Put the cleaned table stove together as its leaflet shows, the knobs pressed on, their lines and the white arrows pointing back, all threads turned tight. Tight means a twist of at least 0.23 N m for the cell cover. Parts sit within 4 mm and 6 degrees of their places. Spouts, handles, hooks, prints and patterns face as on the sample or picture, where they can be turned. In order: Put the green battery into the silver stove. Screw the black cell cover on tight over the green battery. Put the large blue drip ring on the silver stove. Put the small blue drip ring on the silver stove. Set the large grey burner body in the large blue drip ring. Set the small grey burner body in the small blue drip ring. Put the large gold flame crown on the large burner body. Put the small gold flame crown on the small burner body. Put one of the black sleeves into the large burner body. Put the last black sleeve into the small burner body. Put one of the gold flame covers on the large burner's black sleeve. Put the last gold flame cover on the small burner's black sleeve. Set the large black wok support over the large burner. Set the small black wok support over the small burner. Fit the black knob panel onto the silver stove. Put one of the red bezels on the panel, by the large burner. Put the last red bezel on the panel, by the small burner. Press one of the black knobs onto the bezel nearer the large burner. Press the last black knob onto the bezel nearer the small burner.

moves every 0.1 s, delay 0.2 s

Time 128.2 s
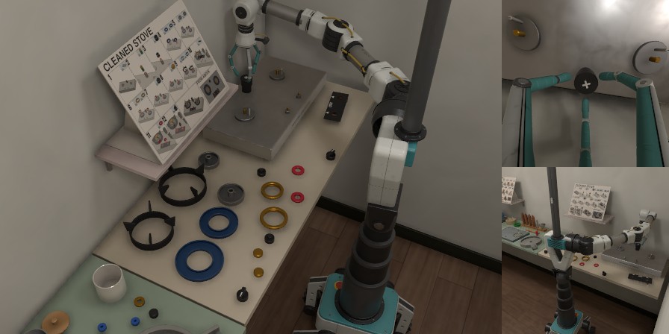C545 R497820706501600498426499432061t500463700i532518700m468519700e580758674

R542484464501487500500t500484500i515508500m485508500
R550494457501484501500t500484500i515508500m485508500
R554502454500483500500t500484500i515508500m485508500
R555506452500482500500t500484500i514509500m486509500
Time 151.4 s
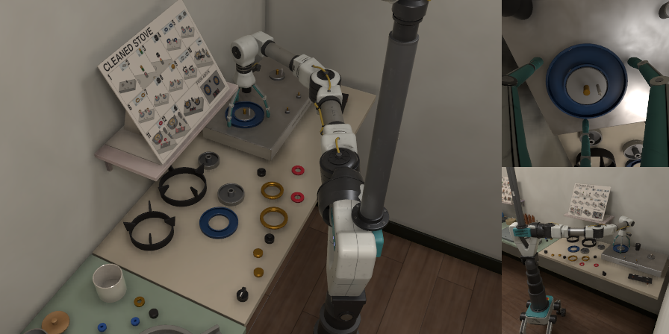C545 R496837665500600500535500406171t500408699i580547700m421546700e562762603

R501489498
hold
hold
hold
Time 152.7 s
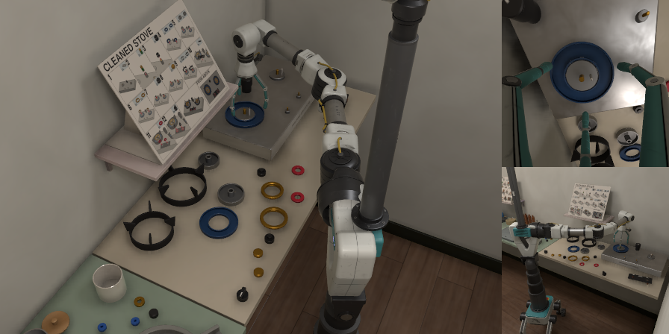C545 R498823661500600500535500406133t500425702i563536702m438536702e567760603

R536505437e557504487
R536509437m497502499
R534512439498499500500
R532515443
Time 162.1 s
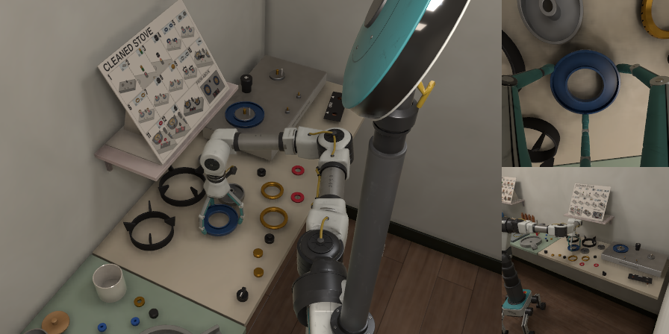C545 R474850542500600500535500406126t500431699i560535699m440535700e562761530

hold
R501494498
hold
hold
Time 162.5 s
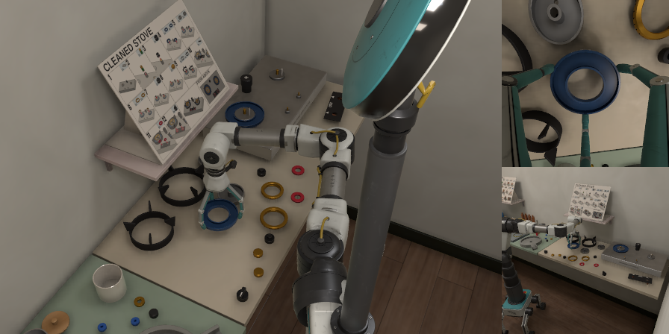C545 R474845542500600500535500406126t500431699i560535699m440535700e563761529

hold
R506493501e504504499
R513486505
R525474510
R534465515
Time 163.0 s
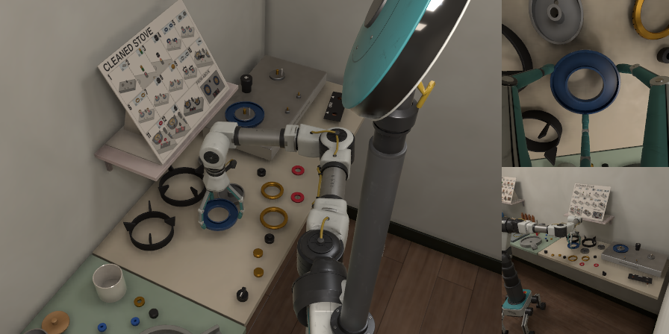C545 R474844542500600500535500406126t500431699i560535699m440535700e563761529

R541459518
R542458518e531498489
R537463516500500499500e524499491
R528471512e515500494
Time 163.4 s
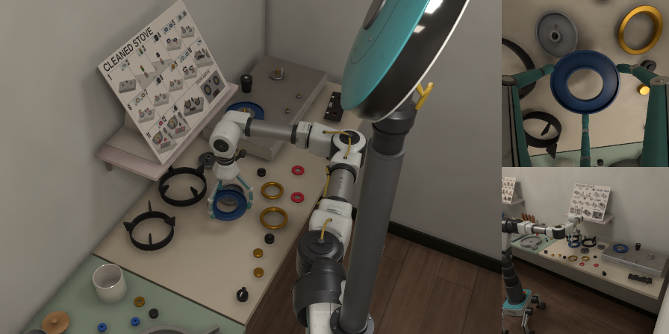C545 R483835546499600500535500406126t500431699i560535699m440535700e572761527

R517482507e508502497
Re503502499
R503496500
hold
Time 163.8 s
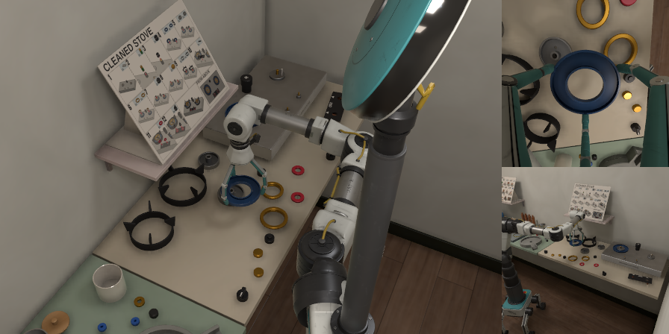C545 R493825551500600500535500406126t500431699i560535699m440535700e579761524

hold
hold
B500499500
B498495500
B496489500
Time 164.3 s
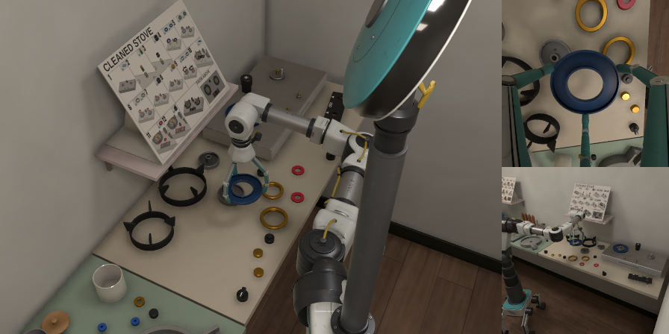C545 R494824552500600500535500406126t500431699i560535699m440535700e579761524

Rm522488501 B493483500
B491477501
B489471501
B488465500
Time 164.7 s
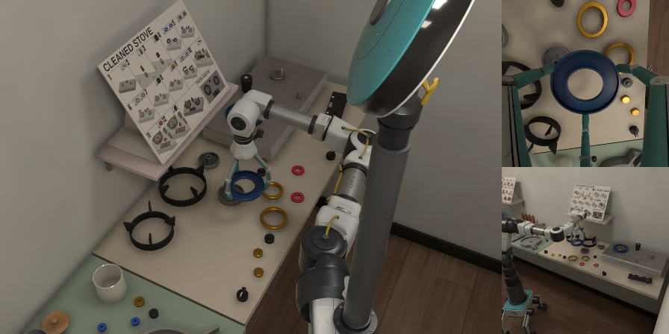C545 R496824556500600500535500406126t500431699i560535699m440535700e581761528

B486461500
B484457501
B482454501
R501498498 B481450501
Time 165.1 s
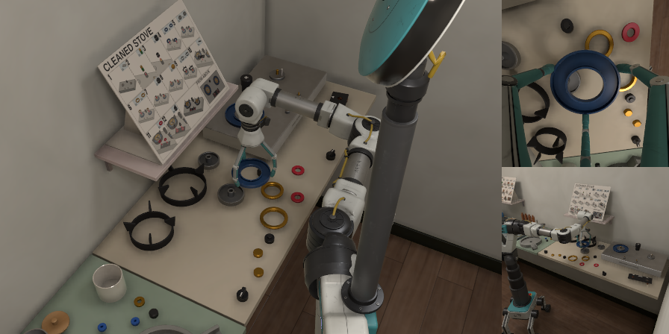C545 R502824572500600500535500406126t500431699i560535699m440536700e586761543

B480446501
B479443500
B478441500
B478440501
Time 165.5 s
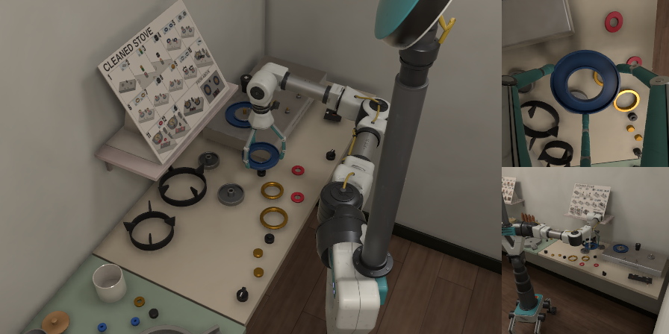C545 R511824594500600500536500407126t500431699i560535699m440536700e595761564

B478439501
B477439501
B477439501
B477439501
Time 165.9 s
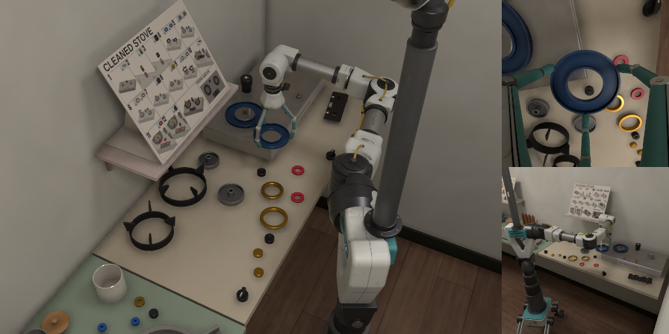C545 R521824621500600500536500407126t500431699i560535699m440536700e605761590

B478441500
B479443501
B480445501
Ri478488500m521487500 B480448501
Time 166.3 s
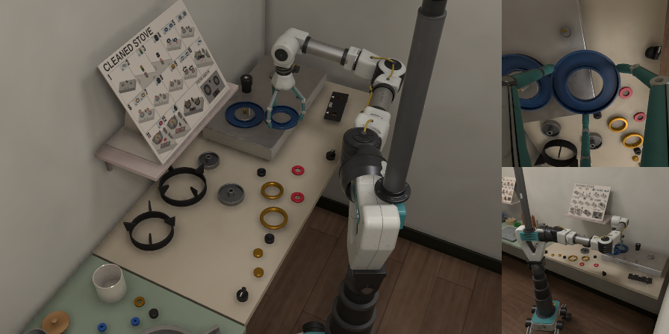C545 R532824647500600500536500407126t500431699i560535699m440536700e615761617

B482452500
B484455500
B485460500
B486465501
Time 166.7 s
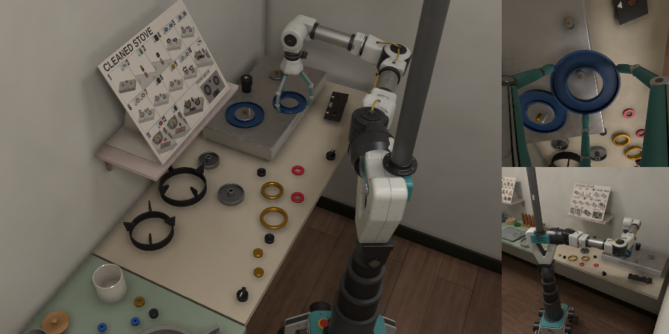C545 R540824669500600500536500407126t500431699i559535699m439535700e624761639

B489470501
B491475500
B493480500
B495486500
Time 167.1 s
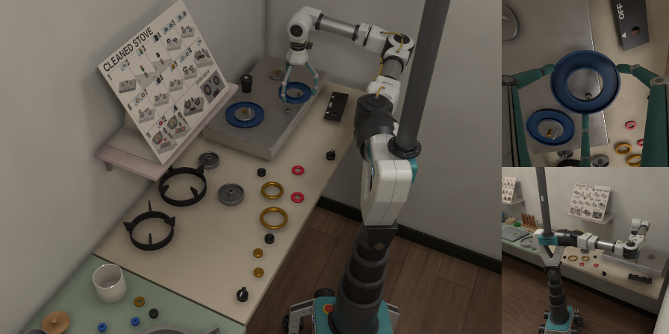C545 R546824683500600500536500407126t500431699i559535699m439535700e630761655

B497492500
hold
hold
hold
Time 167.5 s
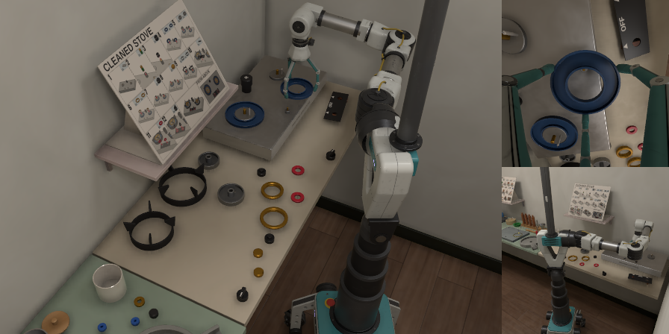C545 R548824689500600500536500407126t500431699i559535699m439535700e633761662

hold
hold
R497499509
R493497519
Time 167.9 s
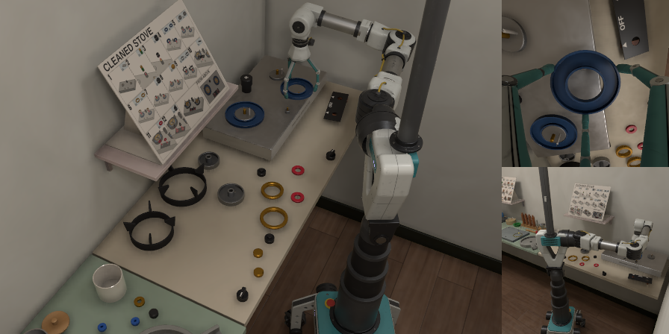C545 R548824688500600500536500407126t500431699i559535699m439535700e633761662

R486495535
R481493549
R477492559
R475491565e446500514
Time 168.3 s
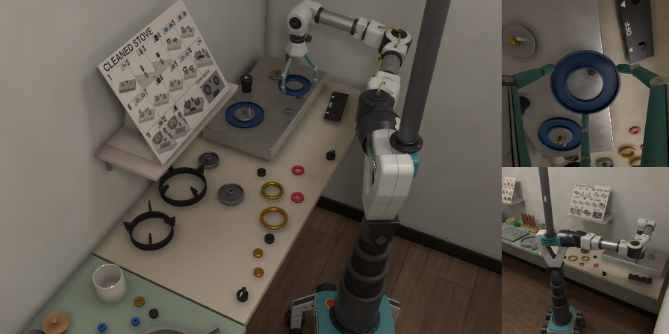C545 R545823695500600500536500407126t500431699i559535699m439535700e630761663

R474493567501501501500e440502513
R474496566501501501500
R477510557
R482525545
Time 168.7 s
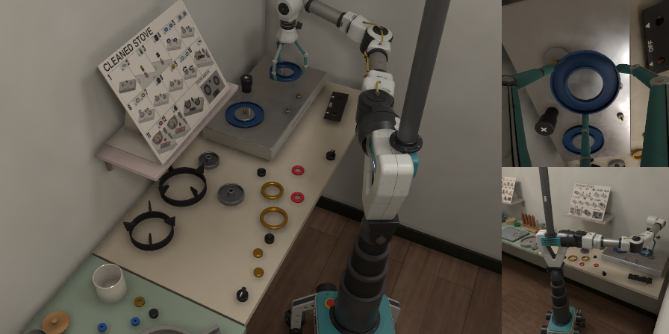C545 R536821717500600499536499407126t500431699i559535699m439535700e614760667

R490533528
R496532514
R500521504
hold
